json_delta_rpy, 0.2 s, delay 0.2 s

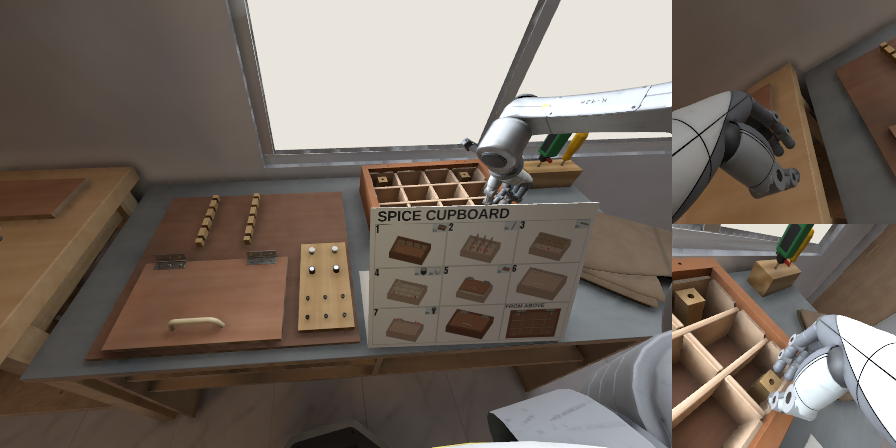R 556 -554 110, 0 0 -100, 14 -99 0, 24, tips 15 30 134, 26 71 135, 6 69 135, -11 43 71. L 566 530 223, 0 0 -100, -100 -8 0, 24, tips 15 -30 134, 26 -70 135, 6 -70 136, -11 -44 71. Base. Head -13 46. Camera 133 -18 586, 67 -16 -72, -23 -97 0

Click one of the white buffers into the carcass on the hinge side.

{"right": {"position": {"x": 4.5, "y": 1.9, "z": 15.7}, "grip": 0.24}, "left": {"position": {"x": 0.3, "y": 0.1, "z": -0.3}}}
